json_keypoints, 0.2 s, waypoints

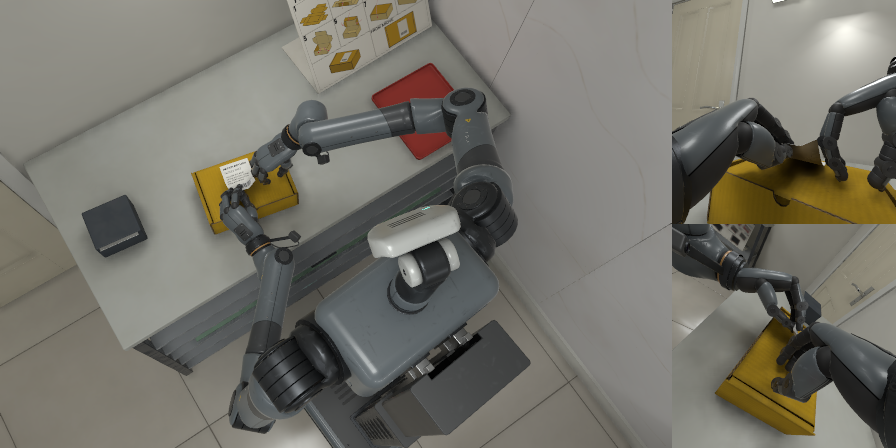R 543 -51 103, 1 5 -100, 25 97 5, 20, tips 17 29 123, 25 65 124, 6 65 125, -14 66 121. L 550 47 119, 81 -44 -39, -57 -47 -67, 0, tips 17 -43 122, 24 -52 125, 6 -53 122, -13 -47 120. Base. Camera -35 257 1572, 24 -23 -94, -61 -79 4
{"right": {"points": [541.2, -56.4, 222.9, 537.6, -70.2, 102.1, 547.5, -31.2, 104.0], "thumb": [17.4, 28.5, 123.4], "index": [25.2, 65.3, 124.3], "middle": [5.6, 65.3, 124.6], "ring": [-14.3, 66.0, 121.2]}, "left": {"points": [452.8, 99.7, 165.4, 544.4, 42.5, 112.2, 555.9, 52.0, 125.6], "thumb": [16.5, -42.9, 122.3], "index": [23.9, -52.2, 124.6], "middle": [5.6, -52.7, 122.4], "ring": [-12.6, -46.8, 120.4]}, "base": [0.0, 0.0, 0.000]}

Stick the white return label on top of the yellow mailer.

{"right": {"points": [565.4, -56.1, 238.3, 561.1, -68.4, 117.3, 573.9, -30.5, 119.6], "thumb": [17.3, 29.1, 123.3], "index": [25.0, 65.5, 124.3], "middle": [5.6, 65.6, 124.4], "ring": [-14.2, 66.0, 121.2]}, "left": {"points": [452.8, 98.9, 165.5, 544.4, 41.8, 112.1, 555.9, 51.2, 125.5], "thumb": [19.4, -53.8, 118.3], "index": [22.9, -41.9, 120.2], "middle": [5.6, -48.8, 120.4], "ring": [-12.6, -46.6, 120.4]}}
